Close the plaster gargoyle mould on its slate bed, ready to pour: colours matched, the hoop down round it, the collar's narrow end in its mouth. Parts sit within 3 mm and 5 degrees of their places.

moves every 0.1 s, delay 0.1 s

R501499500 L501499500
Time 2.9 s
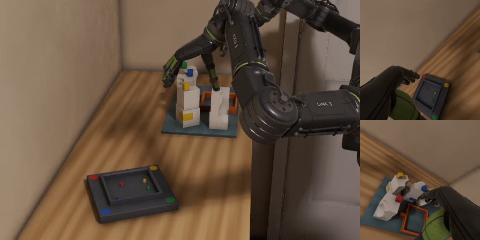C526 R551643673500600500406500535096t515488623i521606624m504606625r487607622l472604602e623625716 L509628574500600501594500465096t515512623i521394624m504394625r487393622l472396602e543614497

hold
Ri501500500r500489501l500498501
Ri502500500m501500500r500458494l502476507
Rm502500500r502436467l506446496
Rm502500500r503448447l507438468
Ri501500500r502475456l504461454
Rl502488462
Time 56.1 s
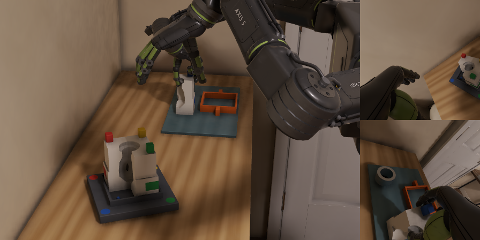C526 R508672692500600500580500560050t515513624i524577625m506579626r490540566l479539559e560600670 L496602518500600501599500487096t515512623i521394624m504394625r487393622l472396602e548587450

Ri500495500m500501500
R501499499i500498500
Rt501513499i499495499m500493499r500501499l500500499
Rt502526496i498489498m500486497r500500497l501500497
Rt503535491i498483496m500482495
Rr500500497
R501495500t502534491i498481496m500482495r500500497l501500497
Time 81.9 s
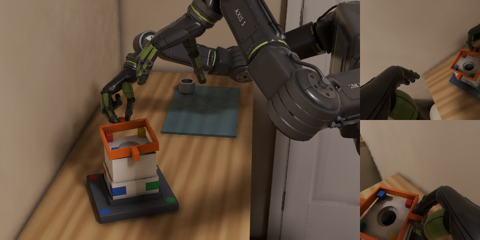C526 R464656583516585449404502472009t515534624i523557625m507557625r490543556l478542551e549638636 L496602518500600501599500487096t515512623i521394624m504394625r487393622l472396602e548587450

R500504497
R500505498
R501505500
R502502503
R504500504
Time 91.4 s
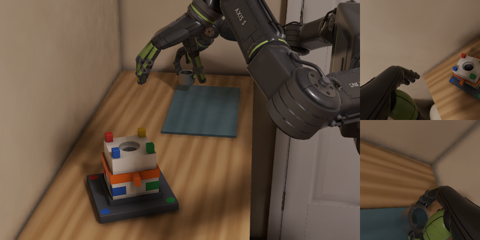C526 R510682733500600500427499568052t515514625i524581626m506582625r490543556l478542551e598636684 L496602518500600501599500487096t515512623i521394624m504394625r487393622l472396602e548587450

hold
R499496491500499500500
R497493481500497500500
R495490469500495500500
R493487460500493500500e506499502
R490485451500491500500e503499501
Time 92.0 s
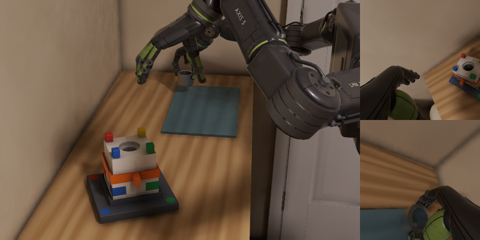C526 R507680723500600500423500564052t515514625i524581626m506582625r490543556l478542551e600636685 L496602518500600501599500487096t515512623i521394624m504394625r487393622l472396602e548587450

R488484444500490500500
R488483441499490500500
R488483440499490500500
R488483441499490500500
R488483441500490500500
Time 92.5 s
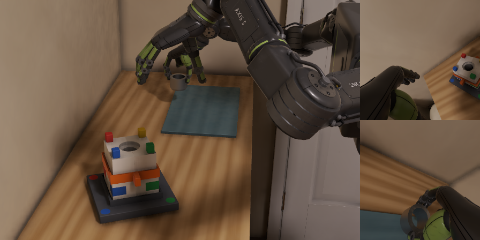C526 R501673697500600501414499551052t515514625i524581626m506582625r490543556l478542551e599637683 L496602518500600501599500487096t515512623i521394624m504394625r487393622l472396602e548587450

R488482441500490500500
R488482441499490500500
R488483441499490500500
R488483441500490500500
R488483441500490500500e469501482
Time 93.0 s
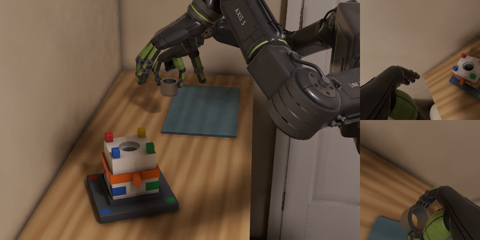C526 R493663662500600501405500532052t515514625i524581626m506582625r490543556l478542551e584642675 L496602518500600501599500487096t515512623i521394624m504394625r487393622l472396602e548587450

R488483442499490500500
R488483442499490500500
R488483442500490500500
R488483442500490500500
R488483442500490500500
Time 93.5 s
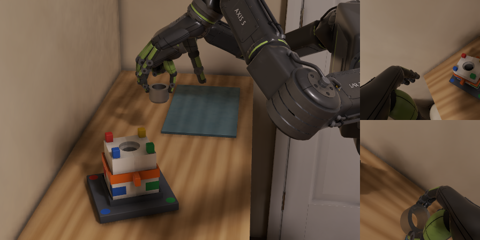C526 R486655631500600501401500514052t515514625i524581626m506582625r490543556l478542551e567641662 L496602518500600501599500487096t515512623i521394624m504394625r487393622l472396602e548587450

R489483442499490500500
R489483442499490500500
R489483442500490500500
R488483442500490501500
R488483443500490501500
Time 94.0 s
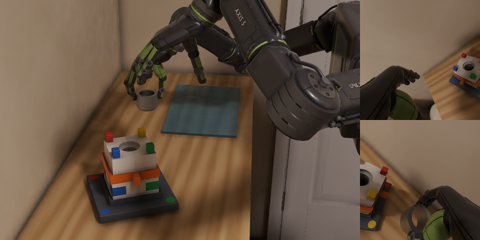C526 R479647599501600501400501495052t515514625i524581626m506582625r490543556l478542551e551636643 L496602518500600501599500487096t515512623i521394624m504394625r487393622l472396602e548587450

R489485443500490500500
R489489443499490500500e482482461
R490496445499490501500
R492510459500492501500
R495521474500495501500
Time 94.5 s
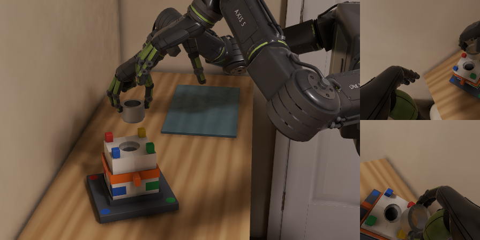C526 R472642568500600501403501476052t515514625i524581626m506582625r490543556l478542551e542629623 L496602517500600501599500487096t515512623i521394624m504394625r487393622l472396602e548587450

R499524489
R501518499
R502510502
hold
hold
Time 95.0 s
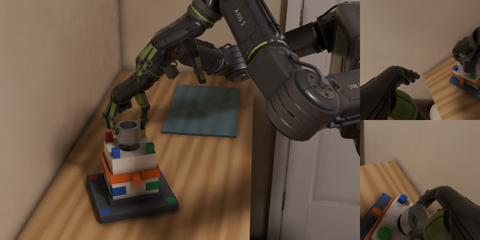C526 R470652564500600501404500474052t515514625i524581626m506582625r490543556l478542551e544633621 L496602518500600501599500487096t515512623i521394624m504394625r487393622l472396602e548587450

R501498501
hold
hold
R501498502
R501498504
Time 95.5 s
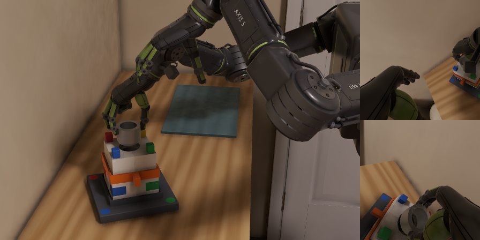C526 R470652564500600501404500474052t515514625i524581626m506582625r490543556l478542551e544633621 L496602518500600501599500487096t515512623i521394624m504394625r487393622l472396602e548587450

hold
hold
hold
R503501500499500503500
R504504500498499505500
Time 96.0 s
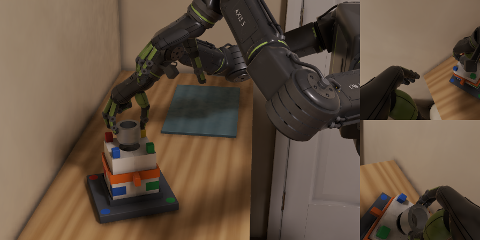C526 R470652564498600500404498474052t515514625i524581626m506582625r490543556l478542551e544634622 L496602518500600501599500487096t515512623i521394624m504394625r487393622l472396602e548587450

R504506501498499506500
R503505501498500506500
R502504501
R502503501
R502502502
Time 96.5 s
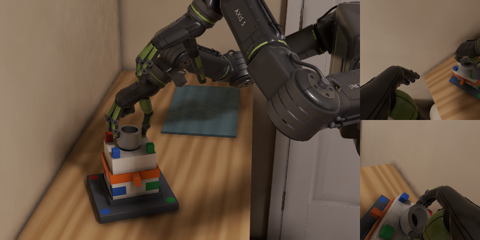C526 R471656564491600498404491473052t515514625i524581626m506582625r490543556l478542551e547639625 L496602518500600501599500487096t515512623i521394624m504394625r487393622l472396602e548587450

hold
R502499500
R503499499
R503500500501500499500
R502500501501500498500
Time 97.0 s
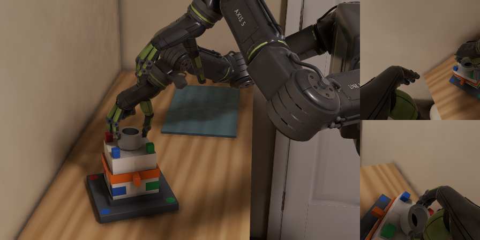C526 R471656564491600498404491474052t515514625i524581626m506582625r490543556l478542551e547639625 L496602518500600501599500487096t515512623i521394624m504394625r487393622l472396602e548587450

R500501501501500497500
R498501501501500495500
R498501500501500495500
R499501500501500496500
R500500501501500498500
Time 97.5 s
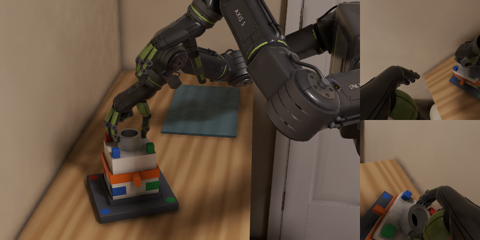C526 R471658564499600500404499473052t515514625i524581626m506582625r490543556l478542551e546637623 L496602518500600501599500487096t515512623i521394624m504394625r487393622l472396602e548587450

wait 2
R501499501t502518497i499490499m500491499
R501498501t499500500i500500501m500499500
R501497501t500498500i500502500m500502500
R501495501t500496500i500504500m500504500
R501487501t500489499i500510499m500510499r500499502l500499501
R503478501t500486499i500512499m500512500r500497503l501497503
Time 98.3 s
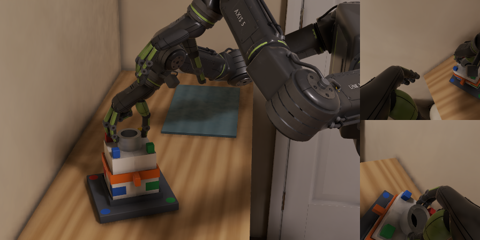C526 R470657564500600501404500473059t515510625i524584626m506585625r490543556l478542551e544635622 L496602518500600501599500487096t515512623i521394624m504394625r487393622l472396602e548587450

R510468503t500491500i500507500m500506500r500499505l500499504
R519463507t500497500i500502500r500499503l500499503
R534471513t500501500r500501505l500501504e501495521
R547482518499500500500t500502500r500499505l501499504e505497535
R552491520r500499505l501499504e508496542
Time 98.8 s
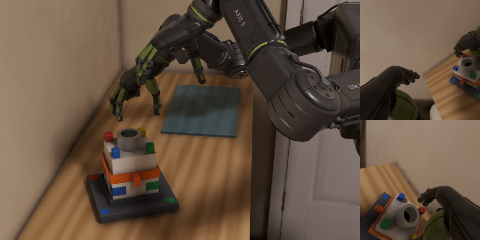C526 R481642567499600501404499473077t515500624i524592625m506593625r490541562l478540556e545631631 L496602517500600501599500487096t515512623i521394624m504394625r487393622l472396602e548587450

R549495518e509498536
R538497514
R526499509500500498500
R514499504
hold
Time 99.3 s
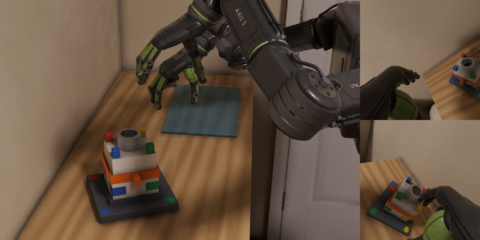C526 R501640574499600500404499473076t515501624i524592625m506593625r490540566l479539559e548632642 L496602518500600501599500487096t515512623i521394624m504394625r487393622l472396602e548587450

hold
hold
hold
hold
R501499501
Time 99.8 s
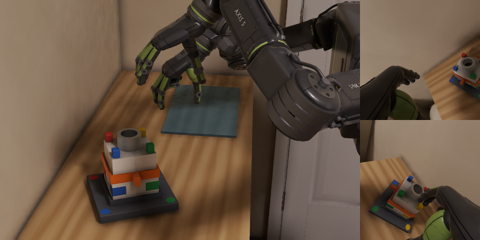C526 R501640574500600501404500473076t515501624i524592625m506593625r490540566l479539559e548632642 L496602518500600501599500487096t515512623i521394624m504394625r487393622l472396602e548587450

hold
hold
hold
hold
hold
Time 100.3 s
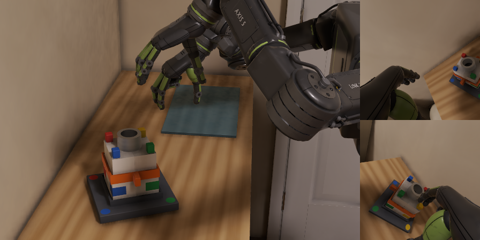C526 R501640574500600501404500473076t515501624i524592625m506593625r490540566l479539559e548632642 L496602518500600501599500487096t515512623i521394624m504394625r487393622l472396602e548587450

done
